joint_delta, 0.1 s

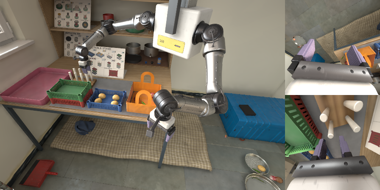R joints 37 74 -60 84 79 -68 -111, 431 -572 183, 0 0 -100, -87 -50 0, 38. L joints 39 31 -26 93 45 -115 26, 550 301 287, 0 0 -100, 0 -100 0, 94. Torso joints 481. Base. Camera 903 498 813, -58 -51 -63, -68 73 4

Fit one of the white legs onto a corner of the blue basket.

R508491502479502495424500 L499500500501500500500500 B500500500
